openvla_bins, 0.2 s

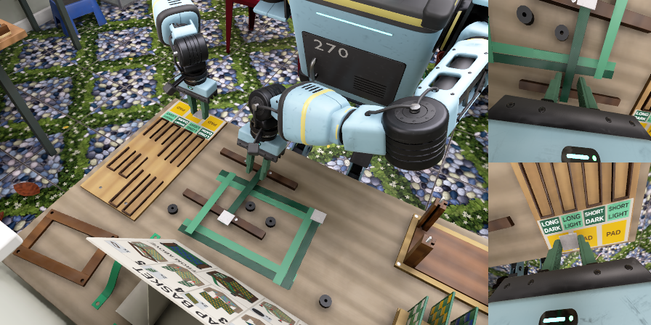R -132 -150 1027, 0 64 77, -85 -41 34, 31. L 32 23 899, -11 76 64, -84 -41 34, 30. Base. Camera 758, 0 -63 -78

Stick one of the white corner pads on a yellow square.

99 108 148 128 128 128 67 131 128 136 123 125 130 71 128 128 128
